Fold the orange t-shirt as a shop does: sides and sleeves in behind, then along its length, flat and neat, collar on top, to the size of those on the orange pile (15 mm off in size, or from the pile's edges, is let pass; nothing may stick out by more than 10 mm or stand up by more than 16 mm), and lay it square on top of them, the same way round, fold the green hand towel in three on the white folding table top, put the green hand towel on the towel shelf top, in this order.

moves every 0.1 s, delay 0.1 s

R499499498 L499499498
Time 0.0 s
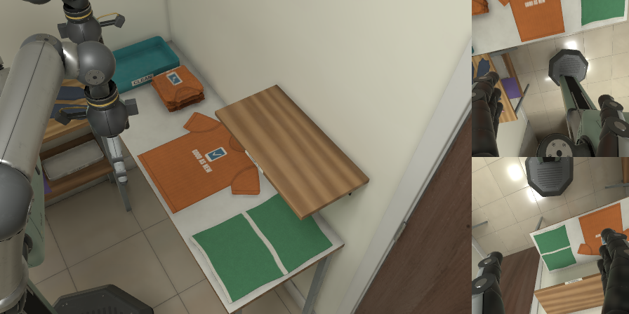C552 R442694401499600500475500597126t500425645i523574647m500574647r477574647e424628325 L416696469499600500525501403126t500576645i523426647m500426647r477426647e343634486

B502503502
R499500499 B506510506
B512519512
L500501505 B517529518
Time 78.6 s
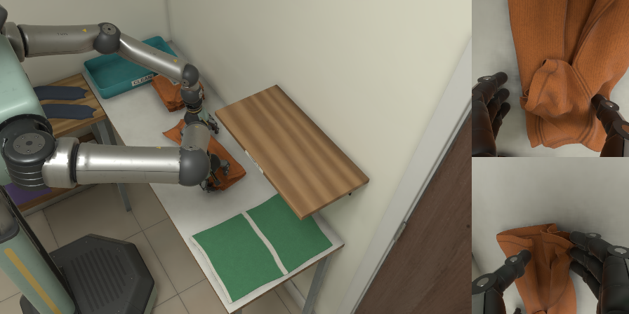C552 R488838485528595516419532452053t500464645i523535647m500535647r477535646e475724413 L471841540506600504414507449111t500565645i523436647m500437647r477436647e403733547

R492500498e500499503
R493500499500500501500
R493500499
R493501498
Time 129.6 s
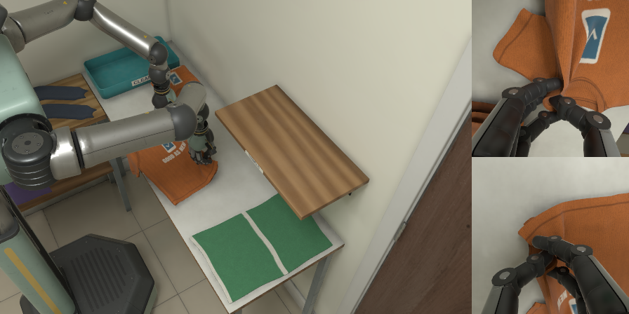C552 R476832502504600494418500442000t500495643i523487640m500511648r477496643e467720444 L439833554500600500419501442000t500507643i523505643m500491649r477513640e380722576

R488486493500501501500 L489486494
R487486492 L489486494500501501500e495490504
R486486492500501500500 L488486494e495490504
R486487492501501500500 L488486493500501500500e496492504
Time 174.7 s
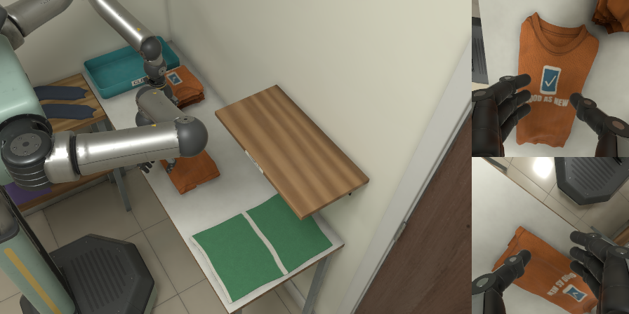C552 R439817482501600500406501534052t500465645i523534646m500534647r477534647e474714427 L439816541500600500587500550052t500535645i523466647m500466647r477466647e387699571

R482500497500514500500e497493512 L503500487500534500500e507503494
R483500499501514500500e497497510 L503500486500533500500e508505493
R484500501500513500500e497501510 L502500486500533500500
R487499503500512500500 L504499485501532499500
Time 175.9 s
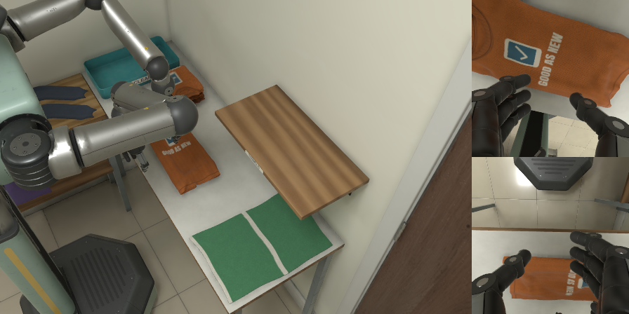C552 R421818490503600502442500581052t500465645i523534646m500534647r477534647e467714445 L446818519497600499564501423052t500535645i523466647m500466647r477466647e401698555

R500502515500505500500 L495504477500509500500
R501500509 L495502486500504500500
L497500495
R499499500 L498499499500500500500
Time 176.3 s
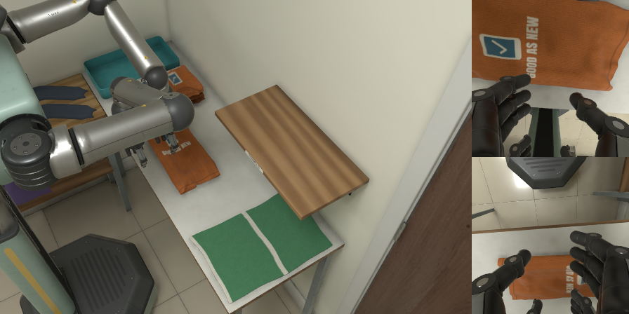C552 R421819496503600501449501586052t500465645i523534646m500534647r477534647e465715448 L445819510497600498552500414052t500535645i523466647m500466647r477466647e404699550

L499499499
hold
hold
Le499505503
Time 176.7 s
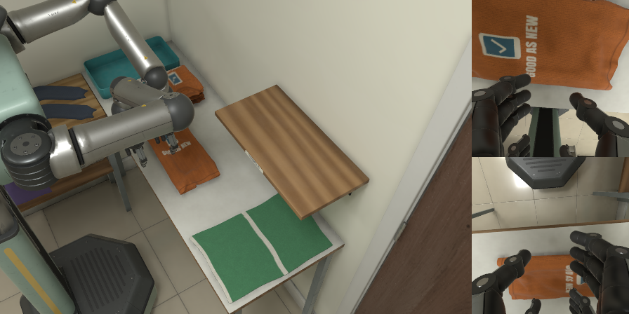C552 R421819496503600501449500586052t500465645i523534646m500534647r477534647e465715449 L445819510497600498552500414052t500535645i523466647m500466647r477466647e404699550

Le497512507
L498500500e496516509
Le497512507
hold
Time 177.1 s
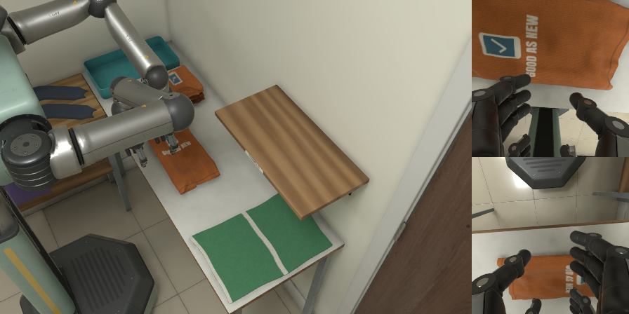C552 R421819496503600501449500586052t500465645i523534646m500534647r477534647e465715448 L445819510497600498551500414052t500535645i523466647m500466647r477466647e403703553

R499500499
hold
hold
hold
B506502500
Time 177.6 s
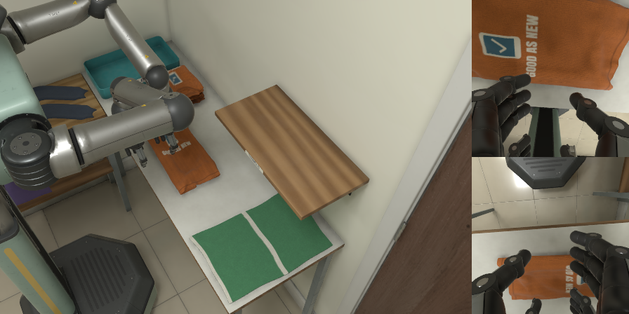C552 R421819496503600501448500586052t500465645i523534646m500534647r477534647e465715449 L445819510497600498551500414052t500535645i523466647m500466647r477466647e403704553

B517505500
B529508500
R502501503500500500500 B537511500
B542512500
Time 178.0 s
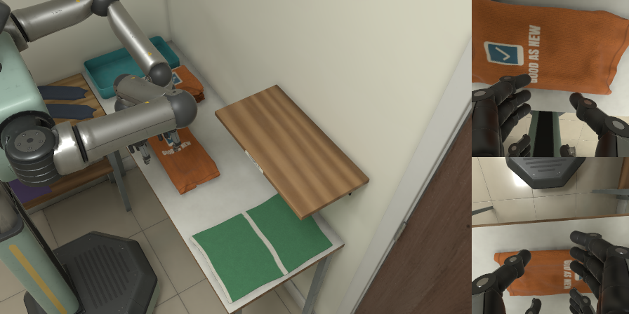C552 R425819500503600502448500586052t500465645i523534646m500534647r477534647e470715453 L449819514497600499552500414052t500535645i523466647m500466647r477466647e408704558

B541512500
B536510500
B527508500
B515504500
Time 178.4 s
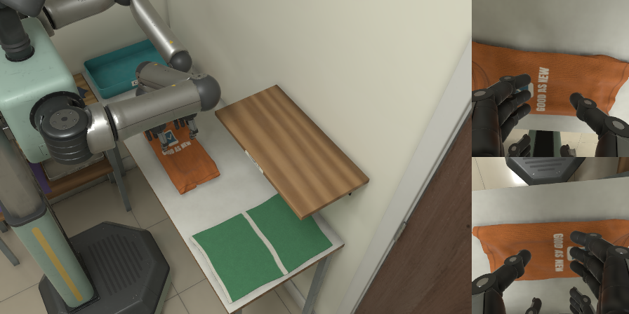C552 R439820515503600501449500586052t500465645i523534646m500534647r477534647e482715467 L462820529497600498551500414052t500535645i523466647m500466647r477466647e420704571

R498499497
hold
hold
hold
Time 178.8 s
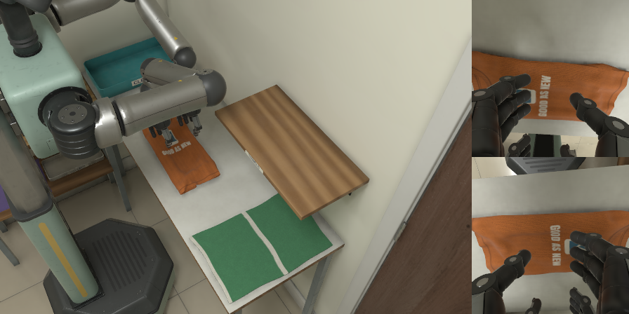C552 R441819517503600502448500586052t500465645i523534646m500534647r477534647e485715470 L464819531497600498551500414052t500535645i523466647m500466647r477466647e423703574

hold
hold
hold
hold
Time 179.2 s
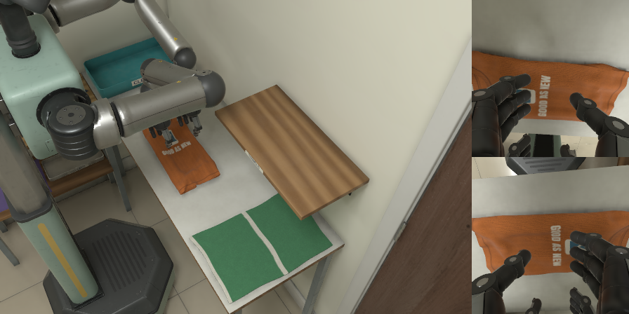C552 R441820517503600502448500586052t500465645i523534646m500534647r477534647e485715469 L465819531497600498552500414052t500535645i523466647m500466647r477466647e423704574

R498505499 L499505499
R499513500 L499512500
R500518500501501500500 L499517500501501500500
R499520500 L500519500
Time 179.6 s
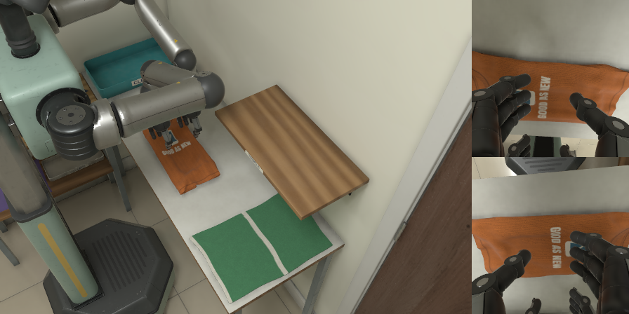C552 R441822517503600502448500586052t500465645i523534646m500534647r477534647e485717470 L464822531497600498552500414052t500535645i523466647m500466647r477466647e423706574

R498522500501501501500 L499521499501501501500
R498523500501501501500 L499521499
R499522499501501500500 L499521499501501500500
R499521500501501500500 L499520500
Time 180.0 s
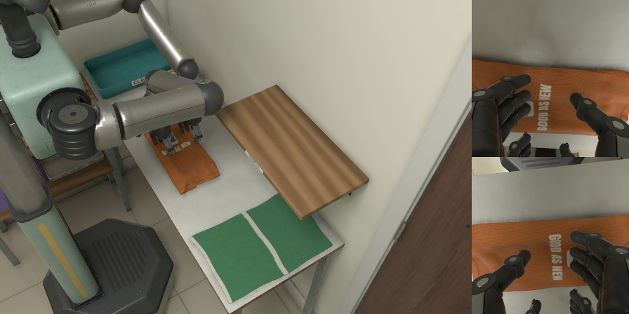C552 R440831517502600503450499586052t500465645i523534646m500534647r477534647e484724469 L464830531496600499550502414052t500535645i523466647m500466647r477466647e425712571

R498518500 L499517500500501500500
R499515500501501500500e497508501 L499513500500501500500
R499508500 L499507500
hold
